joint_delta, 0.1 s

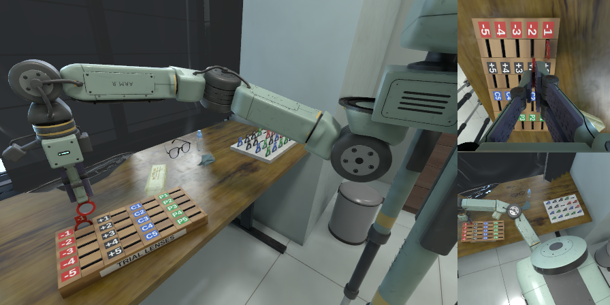R joints -4 107 -93 64 -73 95 -3, 728 378 145, -1 -1 -100, 95 -33 -1, 3. Torso joints 579. Base. Camera 237 523 451, 49 -75 -44, -83 -55 2

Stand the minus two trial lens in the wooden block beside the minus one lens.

R473492493471491494497497
